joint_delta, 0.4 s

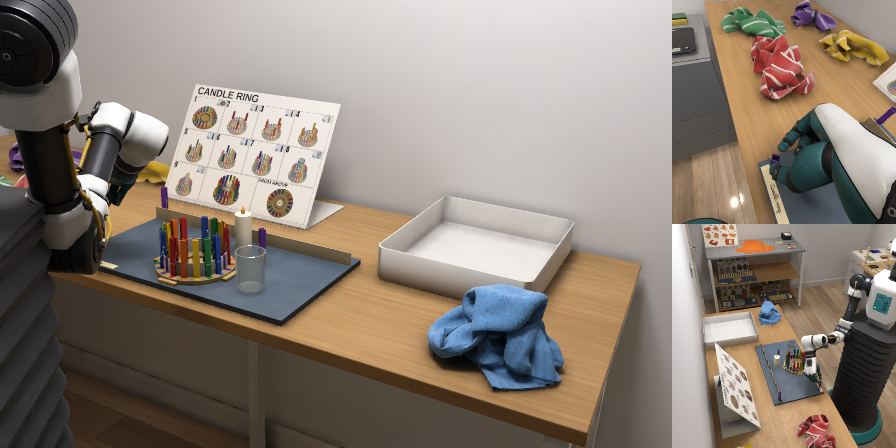R joints 19 -4 98 30 -90 -1, 494 -76 100, -23 45 -86, 94 33 -7, 7, tips 15 31 124, 15 63 126, 6 43 74, -10 40 66, -21 39 59. Torso joints 461. Base. Camera -810 -501 586, 93 -4 -36, -3 -100 3

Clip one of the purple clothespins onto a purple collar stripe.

R492493489491515489493t500507499i501490498m500500500r500500500l500500500 B500500500
